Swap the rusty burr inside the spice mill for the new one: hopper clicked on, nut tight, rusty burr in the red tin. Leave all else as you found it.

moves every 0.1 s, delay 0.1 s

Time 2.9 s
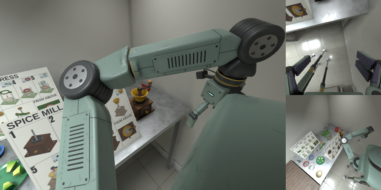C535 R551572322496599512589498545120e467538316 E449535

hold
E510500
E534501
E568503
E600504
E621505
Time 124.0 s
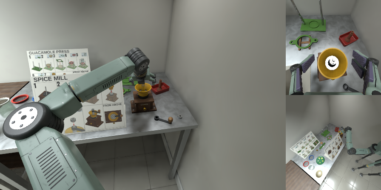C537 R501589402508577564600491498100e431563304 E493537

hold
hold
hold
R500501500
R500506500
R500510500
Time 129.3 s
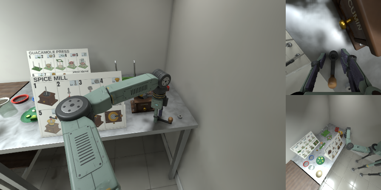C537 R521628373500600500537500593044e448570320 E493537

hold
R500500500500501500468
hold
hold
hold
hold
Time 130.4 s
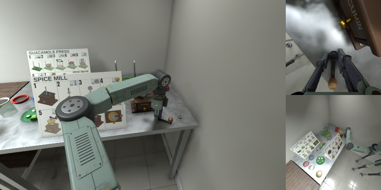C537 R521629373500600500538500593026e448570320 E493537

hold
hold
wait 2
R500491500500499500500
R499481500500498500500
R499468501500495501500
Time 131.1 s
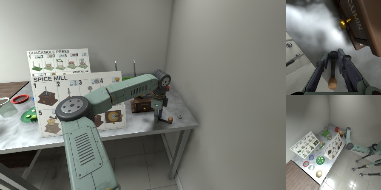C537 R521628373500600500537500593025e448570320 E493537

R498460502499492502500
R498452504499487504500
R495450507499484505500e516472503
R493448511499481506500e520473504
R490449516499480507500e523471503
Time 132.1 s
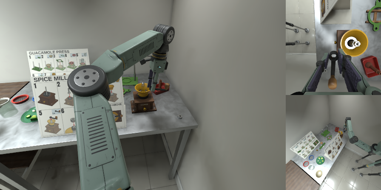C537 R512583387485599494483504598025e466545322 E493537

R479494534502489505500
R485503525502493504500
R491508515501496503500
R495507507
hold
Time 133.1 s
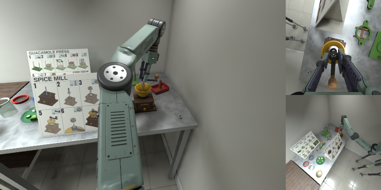C537 R503581402479597492464499593025e480545327 E493537

R501510500500499500500
R501507500
hold
R499501500
R499501500
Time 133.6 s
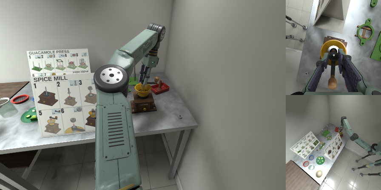C537 R503585402479597493463499593025e478547327 E493537

R498501499
R498500499
R497500499501500498500
R497500499501500497500
R497500499502500494500
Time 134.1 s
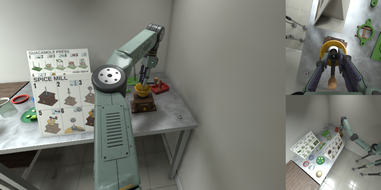C537 R502586401480598493463499593025e476547326 E493537

R496500499502500492500
R496500499503500490500
R497500499503500490500
R498501499503500492500
R499502499502500494500
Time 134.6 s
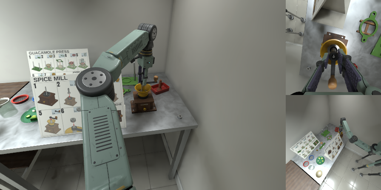C537 R501586401495600498463500593025e466548324 E493537

R499502500
R500503500
hold
R500501500
hold
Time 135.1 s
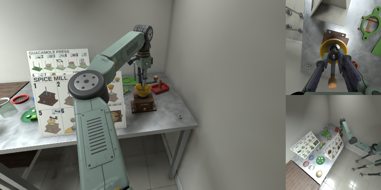C537 R501587401500600500463500593025e463549323 E493537

hold
R500503500
R500506500
hold
R500501500500500499516
R500500500
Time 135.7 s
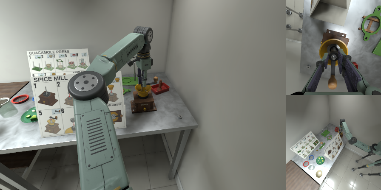C537 R501589401500600500463500593025e462550323 E493537

hold
hold
hold
hold
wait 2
R500490500
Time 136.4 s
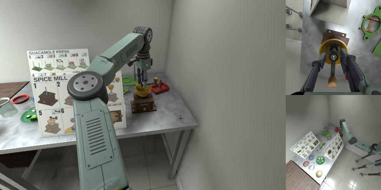C537 R501589401501600500463501593041e462550323 E493537

R501480499
R505474497501502500500
R510475495500506501503
R519480492500509501500
R529488487500512500500
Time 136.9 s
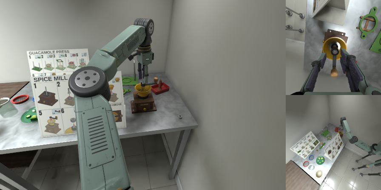C537 R503579400500600500467500594042e466546322 E493537

R539496481500517500500
R545504478500522500500
R549512477500526500500
R548519478500527500500e508512508
R545524479500528500500
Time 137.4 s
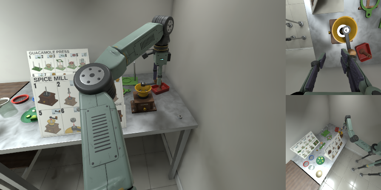C537 R523579391500600501499499600044e469545323 E493537

R543528480500528500500
R539532482500528500500
R536537483499528500500
R533543485499527499500
R528547487500525500500
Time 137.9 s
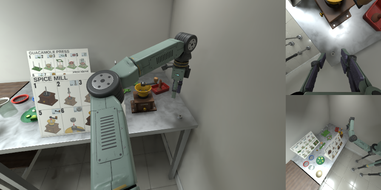C537 R544594380499600501547500588044e474553328 E493537

R520550490500522500500
R514547494500518500500
R507538497500513499500
R504527498500508499500
R500512499
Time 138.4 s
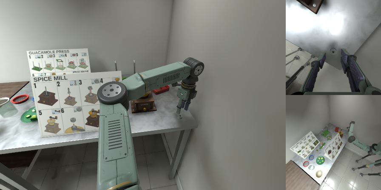C537 R554617376499600500576500565044e476565331 E493537

hold
hold
hold
R500506500
R500512500
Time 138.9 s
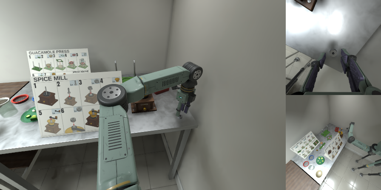C537 R554621376500600501578500563044e475566332 E493537

R500515500
R500514500
R500512500
R500509500
R500505500
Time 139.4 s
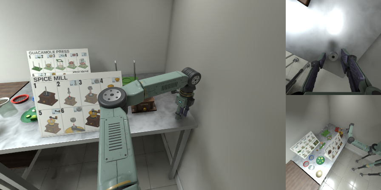C537 R554628376500600501577500563045e475569332 E493537

hold
hold
R500500500500500500469
hold
hold
hold
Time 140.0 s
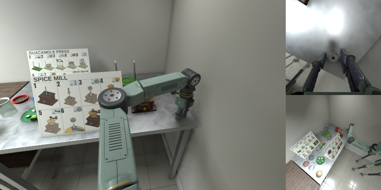C537 R554628376500600500577500563037e475570332 E493537

hold
hold
hold
hold
hold
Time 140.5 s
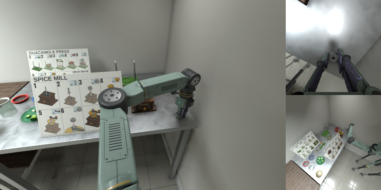C537 R554628376500600500577500563024e475570332 E493537

hold
R500491500
R499480500500498500500
R498467501500493500500e502487499
R496458502499487500500
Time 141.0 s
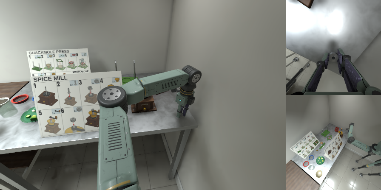C537 R554623376500600501576500565024e475568332 E493537

R491451504499481500500
R486450506500477500500
R480451509500475500500
R476456512500473501500
R473463514500473501500
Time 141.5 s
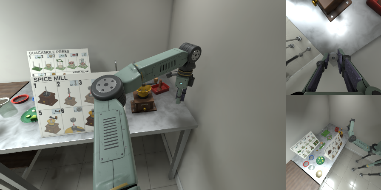C537 R547598379500600500547500588024e474556329 E493537

R470468514500473500500
R466472516500473500500
R463475517500473500500
R462479518500473501500
R459483519500473501500
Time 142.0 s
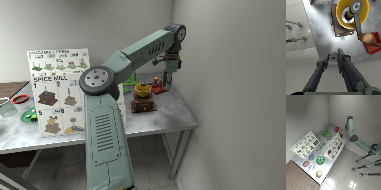C537 R530583387500600500499500600024e470547325 E493537

R456487521500473500500
R453491523501474500500
R455496522501478501500
R459500519500483501500
R472504513500489500500
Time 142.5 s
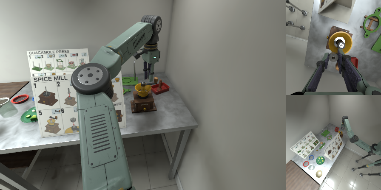C537 R508578398500600500456500590024e467544322 E493537

R483507509501494500500
R492505504501497501500
R498502501
hold
hold
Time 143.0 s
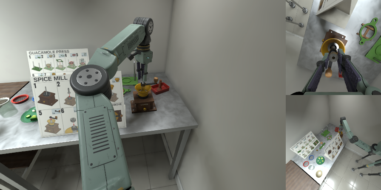C537 R501580401499600500448499586024e466545322 E493537

hold
R500503499
R500507499
R500507500499501499500
R500506500
R501504500500500500500
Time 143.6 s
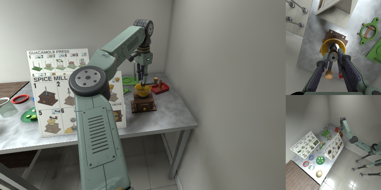C537 R501582401500600500449500586024e465546322 E493537

R500503500
R500502500
hold
hold
R500501500500517499500
